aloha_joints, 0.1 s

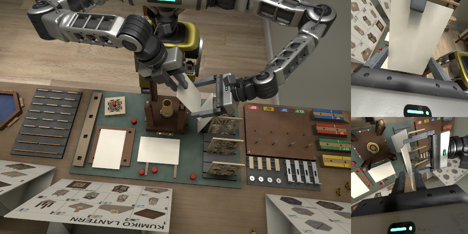R joints 105 16 -79 85 -68 77 -107, 438 74 1185, 1 49 -87, 2 87 49, 24. L joints 103 64 -106 105 -29 53 -74, 429 131 1103, 0 -87 -50, -100 0 0, 103. Torso joints 455. Base. Camera 822 78 1746, -45 -1 -89, -8 100 3
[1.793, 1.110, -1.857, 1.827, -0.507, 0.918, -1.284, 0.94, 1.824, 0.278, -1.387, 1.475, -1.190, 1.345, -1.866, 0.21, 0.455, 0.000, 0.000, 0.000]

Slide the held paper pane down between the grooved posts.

[1.793, 1.110, -1.857, 1.828, -0.507, 0.918, -1.284, 0.84, 1.820, 0.277, -1.390, 1.480, -1.194, 1.340, -1.862, 0.21, 0.455, 0.000, 0.000, 0.000]
